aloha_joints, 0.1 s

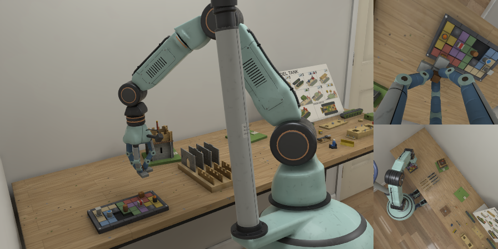R joints -43 19 105 -9 49 -41, 326 321 117, 0 0 -100, 1 100 0, 13, tips 0 -14 147, 13 7 148, -12 7 148. Torso joints 209. Base. Camera -702 658 607, 85 -43 -31, -46 -88 -5
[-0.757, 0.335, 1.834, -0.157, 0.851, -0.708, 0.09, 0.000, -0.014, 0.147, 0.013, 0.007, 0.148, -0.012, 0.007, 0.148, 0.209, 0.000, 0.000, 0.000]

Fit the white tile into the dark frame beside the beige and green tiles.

[-0.829, 0.355, 1.832, -0.160, 0.846, -1.008, 0.00, 0.000, -0.008, 0.144, 0.000, 0.001, 0.142, 0.002, 0.003, 0.141, 0.209, 0.000, 0.000, 0.000]
